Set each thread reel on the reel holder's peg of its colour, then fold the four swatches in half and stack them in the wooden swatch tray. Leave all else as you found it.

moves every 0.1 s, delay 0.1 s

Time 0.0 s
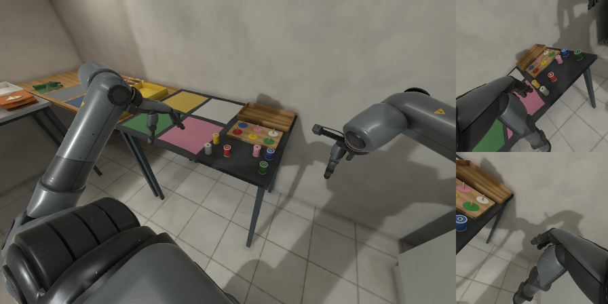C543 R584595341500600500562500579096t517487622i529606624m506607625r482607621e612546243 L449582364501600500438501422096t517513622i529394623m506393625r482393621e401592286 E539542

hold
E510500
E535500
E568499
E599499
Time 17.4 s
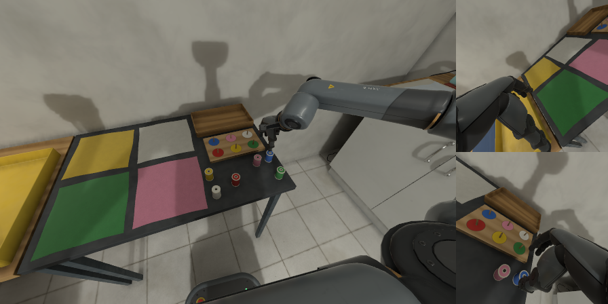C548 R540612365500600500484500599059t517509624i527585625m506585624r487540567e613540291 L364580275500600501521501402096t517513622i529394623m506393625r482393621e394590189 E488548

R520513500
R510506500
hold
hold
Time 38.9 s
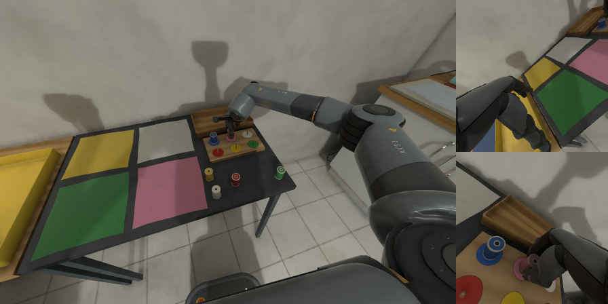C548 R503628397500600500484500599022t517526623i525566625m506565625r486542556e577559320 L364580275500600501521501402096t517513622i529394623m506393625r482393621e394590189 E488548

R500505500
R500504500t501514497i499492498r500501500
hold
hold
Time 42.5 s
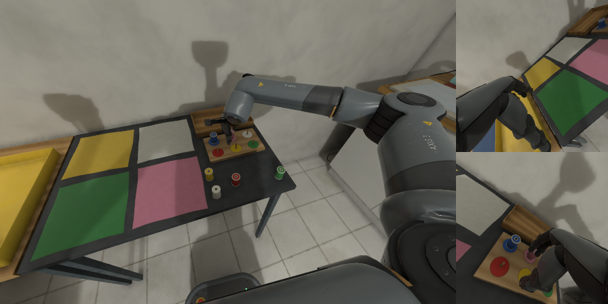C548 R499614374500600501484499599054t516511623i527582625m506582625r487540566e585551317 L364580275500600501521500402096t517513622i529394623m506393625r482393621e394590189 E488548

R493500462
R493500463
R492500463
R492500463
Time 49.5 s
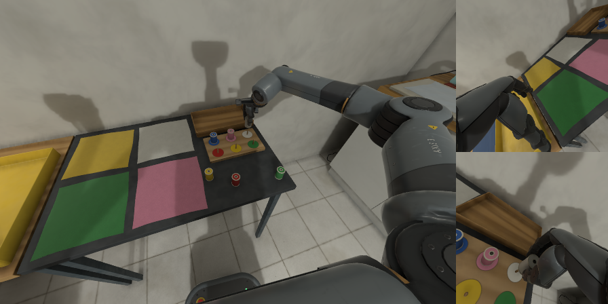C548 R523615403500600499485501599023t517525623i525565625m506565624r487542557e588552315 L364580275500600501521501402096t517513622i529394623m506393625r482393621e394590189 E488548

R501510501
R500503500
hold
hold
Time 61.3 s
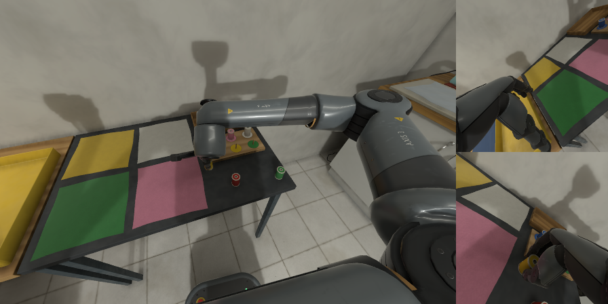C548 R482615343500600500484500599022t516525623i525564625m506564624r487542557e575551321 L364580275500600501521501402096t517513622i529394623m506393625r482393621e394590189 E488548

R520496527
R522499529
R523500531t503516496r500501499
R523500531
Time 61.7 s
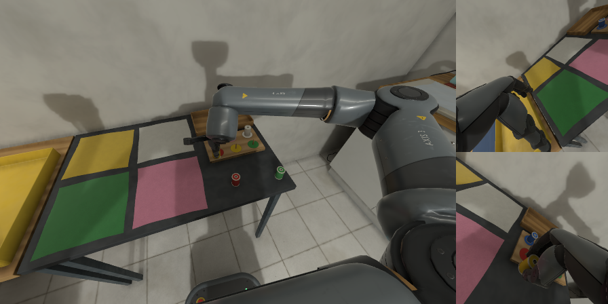C548 R490612354500600500484500599022t516525623i525564625m506564624r487542557e582548318 L364580275500600501521501402096t517513622i529394623m506393625r482393621e394590189 E488548

R523500530
R523500530
R523500530
R522501529
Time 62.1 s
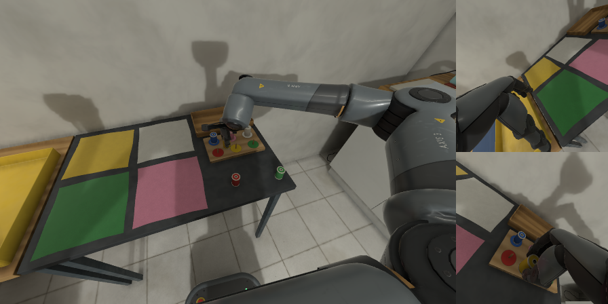C548 R500612368500600500484500599022t517525623i525564625m506564624r486543556e588548315 L364580275500600501521501402096t517513622i529394623m506393625r482393621e394590189 E488548

R519506525
R515512520
R509516511
R503516504
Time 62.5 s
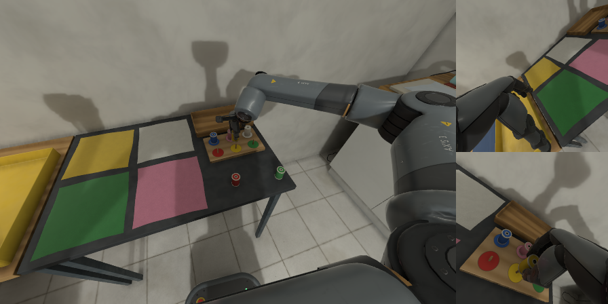C548 R508615379500600500484500599022t517525623i525564625m506564624r486543556e590549314 L364580275500600501521501402096t517513622i529394623m506393625r482393621e394590189 E488548

R500510500
hold
hold
hold
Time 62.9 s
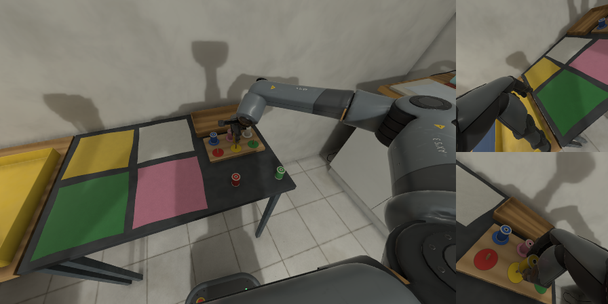C548 R509619380500600500484500599022t517525623i525564625m506564624r486543556e590551314 L364580275500600501521501402096t517513622i529394623m506393625r482393621e394590189 E488548

R500500500
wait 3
R500502500
R500504500
R500505500
R500505500
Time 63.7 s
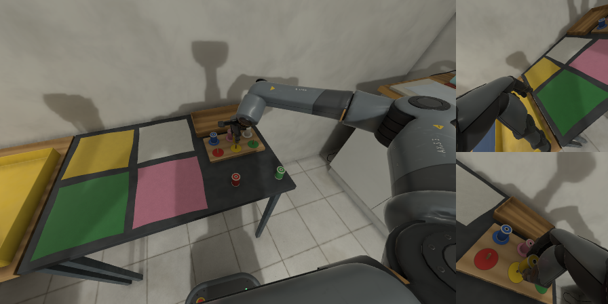C548 R509620380500600500484500599022t517525623i525564625m506564624r486543556e590551314 L364580275500600501521501402096t517513622i529394623m506393625r482393621e394590189 E488548

R500506500
R500506500
R500506500
R501505500
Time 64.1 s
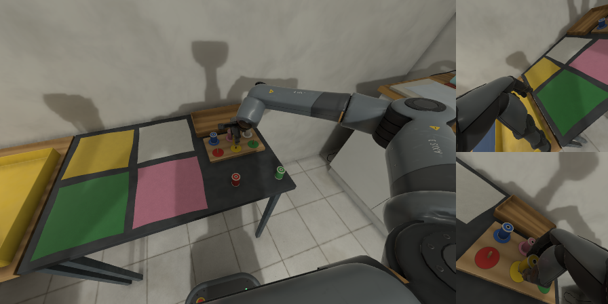C548 R509622380500600500484500599022t517525623i525564625m506564624r486543556e590552314 L364580275500600501521501402096t517513622i529394623m506393625r482393621e394590189 E488548

R501505500t501516496i499491497m500493498
R500505500
R500506499
R500506499
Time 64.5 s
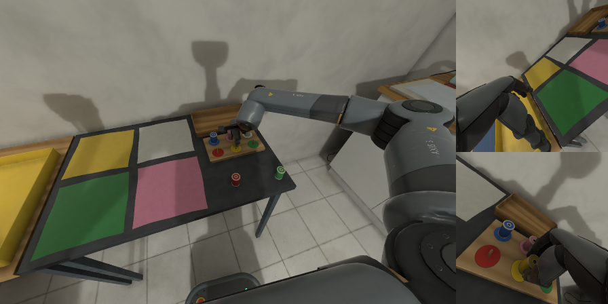C548 R509625380500600500484500599022t517525623i525564625m506564625r486543556e589553314 L364580275500600501521501402096t517513622i529394623m506393625r482393621e394590189 E488548

R500506500
R500506500
R500506500
R500505500
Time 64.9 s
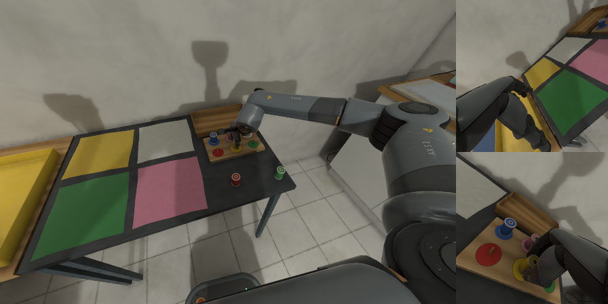C548 R509627380500600500484500599022t517525623i525564624m506564625r486543556e589554315 L364580275500600501521501402096t517513622i529394623m506393625r482393621e394590189 E488548

R500505500
R500504500
hold
hold
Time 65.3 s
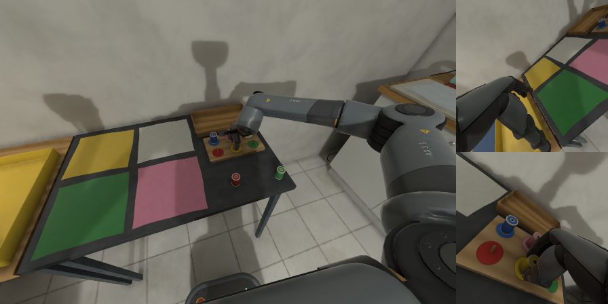C548 R509629380500600500484500599022t517525623i525564624m506564625r486543556e589555315 L364580275500600501521501402096t517513622i529394623m506393625r482393621e394590189 E488548

Rt501512497i500494498m500495498
R500501500t500504499i500498499m500498499
Rt500499500i500501500m500501500
Rt500499500i500501500m500501500
Rt500498500i500502500m500502500
Rt500498500i500502500m500502500
Rt500495500i501507500m500508500r500499502
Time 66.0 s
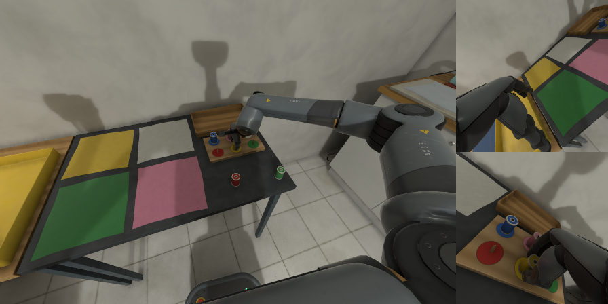C548 R509630380500600500484500599027t517523623i525566624m506566625r486543556e589555315 L364580275500600501521501402096t517513622i529394623m506393625r482393621e394590189 E488548

Rt500490500i501512500m500512500r500499505
Rt500493500r500499505
Rm500506500r500499505
Rr500499505
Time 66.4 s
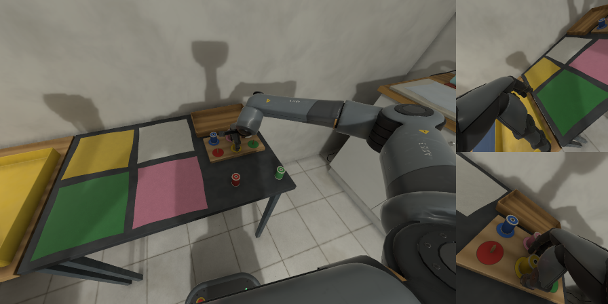C548 R509630380500600500484500599046t516515623i526578624m506578625r487542561e589556315 L364580275500600501521501402096t517513622i529394623m506393625r482393621e394590189 E488548

Rr500499505
hold
hold
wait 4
R501491500
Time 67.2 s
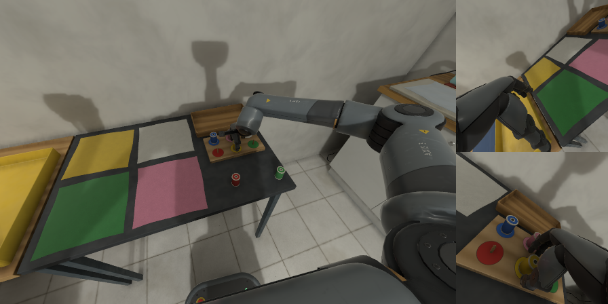C548 R509630380500600500484500599048t516514623i526579624m506579625r487541566e589556315 L364580275500600501521501402096t517513622i529394623m506393625r482393621e394590189 E488548

R501480499
R501471499
R502469497
R508474493500501500500
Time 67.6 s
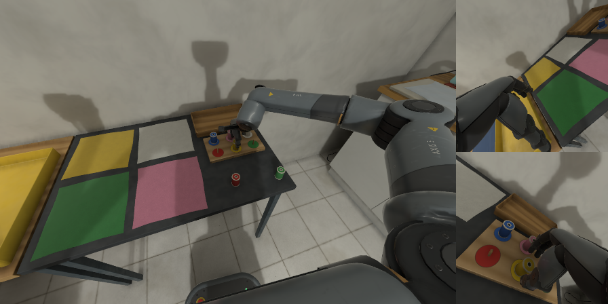C548 R509623380500600500484500599048t516514623i526579624m506579625r487541566e590552314 L364580275500600501521500402096t517513622i529394623m506393625r482393621e394590189 E488548

R516484487
R523493482
R527498478
R529500476
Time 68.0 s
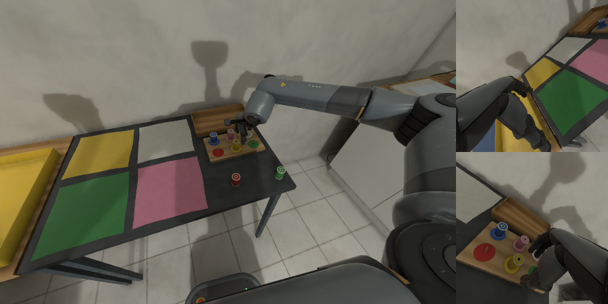C548 R515615375500600501485499599048t516514623i526579624m506579625r487541566e597547309 L364580275500600501521500402096t517513622i529394623m506393625r482393621e394590189 E488548

R528500476
R528500476
R529500476
R529500477
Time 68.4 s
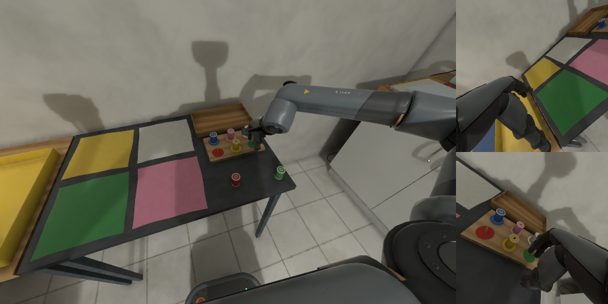C548 R528615364500600501485499599048t516514623i526579624m506579625r487541566e608543299 L364580275500600501521500402096t517513622i529394623m506393625r482393621e394590189 E488548

R529500477
R528500477
R528500476
R527502477
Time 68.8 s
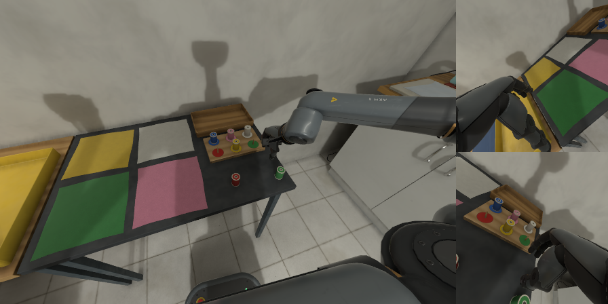C548 R540615354500600501485499599048t516514623i526579624m506579625r487541566e616537285 L364580275500600501521500402096t517513622i529394623m506393625r482393621e394590189 E488548

R525505480
R518514485
R511523491
R505531497
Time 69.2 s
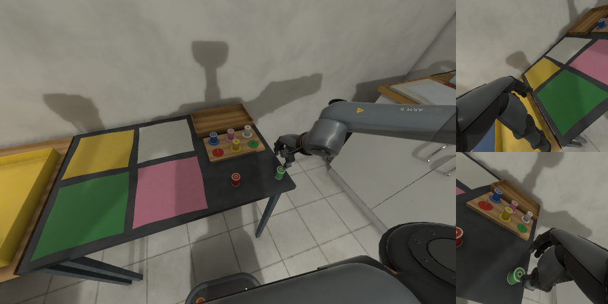C548 R550617346500600501485499599048t516514623i526579624m506579625r487541566e620531274 L364580275500600501521501402096t517513622i529394623m506393625r482393621e394590189 E488548

R501534500
R500529500
R500521500
R500511500
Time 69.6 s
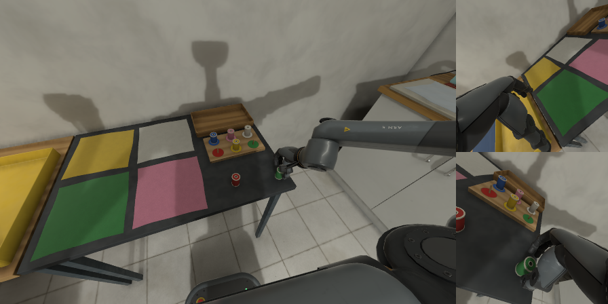C548 R552631345500600500485500599048t516514623i526579624m506579625r487541566e619536278 L364580275500600501521500402096t517513622i529394623m506393625r482393621e394590188 E488548

hold
hold
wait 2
Rt500505500i500495500m500495500
hold
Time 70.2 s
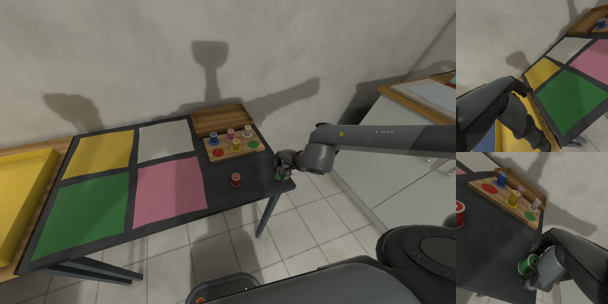C548 R552633345500600500485500599048t516514623i526579624m506579625r487541566e619538279 L364580275500600501521501402096t517513622i529394623m506393625r482393621e394590189 E488548

Rt500505500m500495500
Rt500504500i500496500m500495500
Rt500504500i500496500m500495500
Rt500504500i500496500m500495500
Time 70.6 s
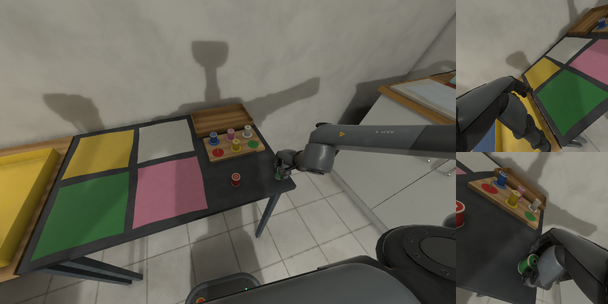C548 R552633345500600500485500599035t516520623i526573624m506572625r487541566e619538279 L364580275500600501521501402096t517513622i529394623m506393625r482393621e394590189 E488548

Rt500504500i500496500m500495500
Rt500504500i500496500m500495500
Rt500504500i500496500m500495500
Rt500501500i500496500m500497500
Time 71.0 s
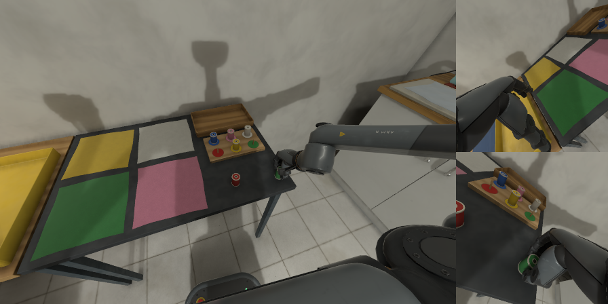C548 R552633345500600500485500599026t517524624i525568624m506566625r487541566e619538279 L364580275500600501521501402096t517513622i529394623m506393625r482393621e394590189 E488548

Rt500499500i500496500m500500499
Rt501506499i500499500m500497499
Rt501513497i500497499m500494498r500500497
Rt501514497
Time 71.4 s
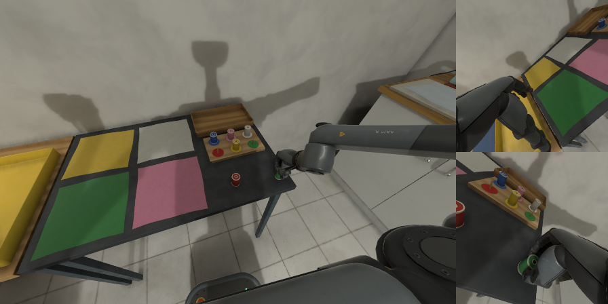C548 R552633345500600500485500599025t517524624i525566625m506565625r487541566e619538279 L364580275500600501521501402096t517513622i529394623m506393625r482393621e394590189 E488548

Rt501511497r500500497
Rt501511498i500495499m500494498r500500497
Rm500493498r500500497
Rt501511498r500500497
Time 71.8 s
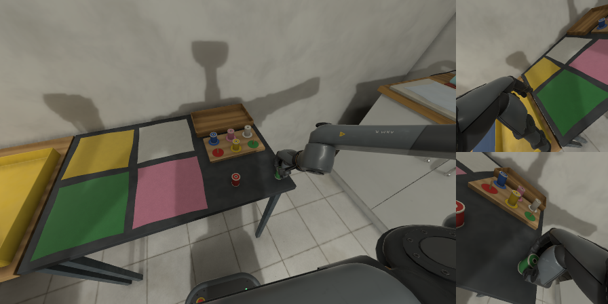C548 R552633345500600500485500599023t517526623i525566625m506565625r487541562e619538279 L364580275500600501521501402096t517513622i529394623m506393625r482393621e394590189 E488548

hold
Rt501513497i500495498r500501497
hold
Rr500501498
Rr500501498
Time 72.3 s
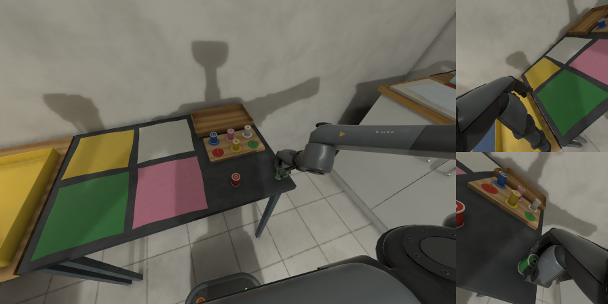C548 R552633345500600500485500599023t517526624i525566624m506565625r487541558e619538279 L364580275500600501521501402096t517513622i529394623m506393625r482393621e394590189 E488548

hold
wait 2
Rt501514497i500494499m500493497
hold
hold
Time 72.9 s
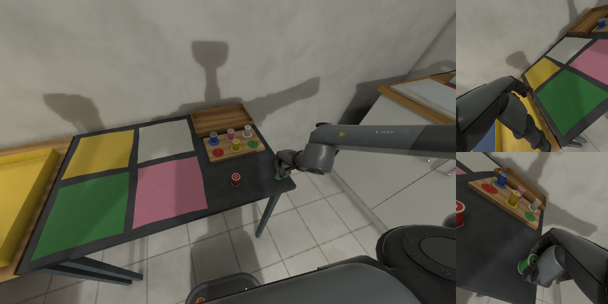C548 R552633345500600500485500599023t516526624i525566624m506564625r486542556e619538279 L364580275500600501521501402096t517513622i529394623m506393625r482393621e394590189 E488548

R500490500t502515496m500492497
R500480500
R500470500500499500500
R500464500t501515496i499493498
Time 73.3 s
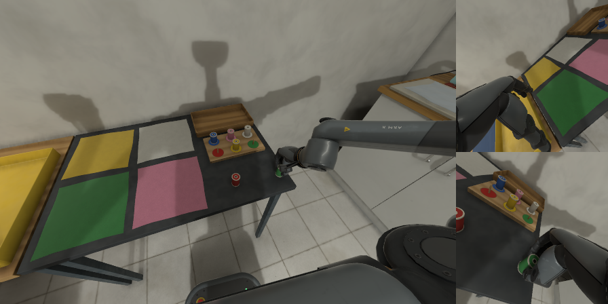C548 R552628345500600500485500599022t517526624i525566625m506565625r486542556e619536277 L364580275500600501521500402096t517513622i529394623m506393625r482393621e394590189 E488548

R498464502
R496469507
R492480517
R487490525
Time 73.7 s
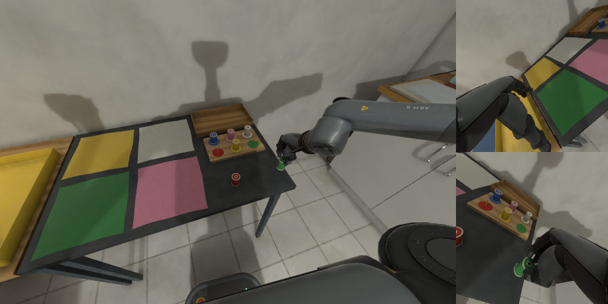C548 R551613347500600501484499599011t517533622i525562623m506560623r486542556e620530273 L364580275500600501521501402096t517513622i529394623m506393625r482393621e394590189 E488548

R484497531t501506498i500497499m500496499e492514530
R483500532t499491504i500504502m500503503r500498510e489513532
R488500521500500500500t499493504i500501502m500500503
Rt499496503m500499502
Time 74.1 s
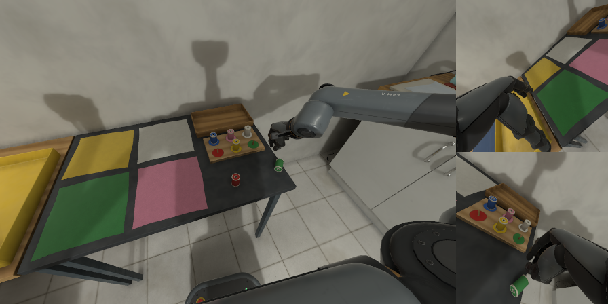C548 R544612359500600500484500599006t517537622i525561624m506558624r487541561e617535283 L364580275500600501521500402096t517513622i529394623m506393625r482393621e394590188 E488548

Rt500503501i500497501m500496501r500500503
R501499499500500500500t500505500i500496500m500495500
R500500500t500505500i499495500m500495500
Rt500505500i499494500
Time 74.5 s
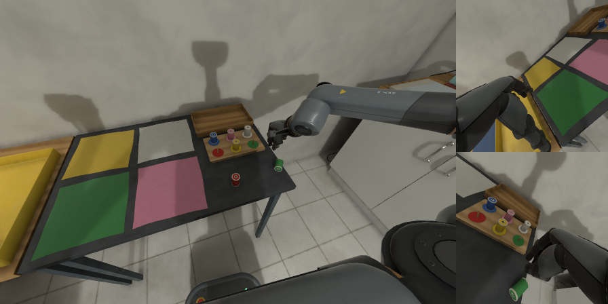C548 R543612360500600499484501599001t517538624i524558625m506553625r487540567e616536286 L364580275500600501521501402096t517513622i529394623m506393625r482393621e394590189 E488548

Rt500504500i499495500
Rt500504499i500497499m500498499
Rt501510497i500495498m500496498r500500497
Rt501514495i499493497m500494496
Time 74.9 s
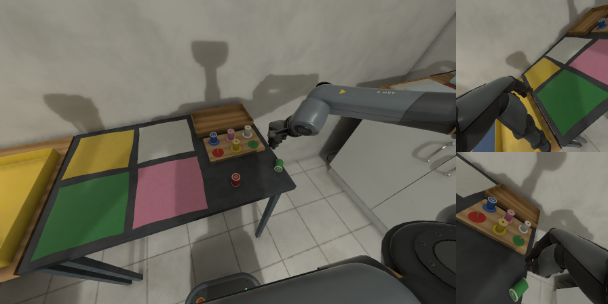C548 R543612360500600499484501599000t517541624i524553625m506551625r487540567e616536286 L364580275500600501521501402096t517513622i529394623m506393625r482393621e394590189 E488548

Rt501512496
R501501500501503501500t501505498i500499499m500500499
R502501499503507502500t500488501i501513501m500515502r500500501
R502502498504510503500t500472501i502523501m500526501r500500503
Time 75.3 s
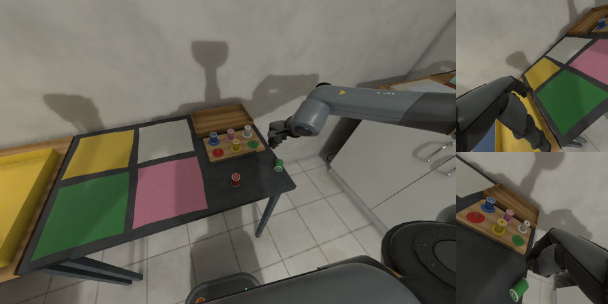C548 R543613360499600500487499599000t517543623i524554625m506551624r487540564e616536285 L364580275500600501521500402096t517513622i529394623m506393625r482393621e394590189 E488548

R503502498505513504500t500469500i502525500m500528500
R503503498506515504500i502517499
R504503498506515504500t500490499
R504503497505515505500m500503500
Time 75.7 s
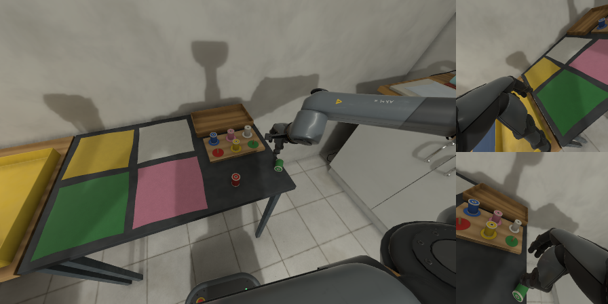C548 R545614360494599509507491599050t517513623i527580625m506580624r487540567e616536285 L364580275500600501521501402096t517513622i529394623m506393625r482393621e394590189 E488548

R504503497505515505500
R503503498506515504500
R502502498506515504500
R502503498506515505500
